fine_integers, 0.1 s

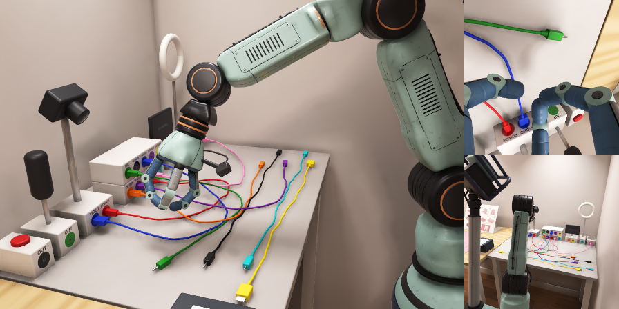R 504 231 85, 27 42 -87, 46 73 50, 12, tips 0 -29 133, 6 2 134, -7 1 134. Base. Camera 149 843 446, 30 -89 -35, -95 -32 -2
50440,23087,8547,8081,27876,7397,1210,0,-2876,13269,623,231,13369,-659,145,13365,0,0,0

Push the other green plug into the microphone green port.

49236,24661,7259,6439,28523,7875,1865,0,-1076,12269,-1977,-1069,10469,1941,-1155,10465,4,0,-1
